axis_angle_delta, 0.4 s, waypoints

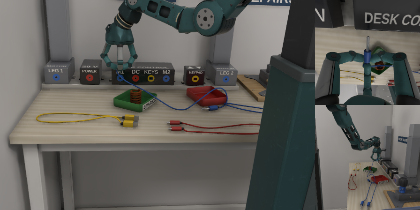R 456 376 872, -1 0 -100, -50 -86 0, 14, tips 0 -17 136, 12 7 136, -13 7 133. Base. Camera -619 410 1189, 91 -14 -38, -14 -99 4

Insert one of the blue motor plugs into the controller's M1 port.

position: 0.0 -0.2 -4.7; rotation: -0.60 0.78 -0.18 0.1; gripper: 0.0; thumb: 0.0 0.7 -0.4; index: -1.0 -0.6 -0.6; middle: 0.5 -0.3 -0.3
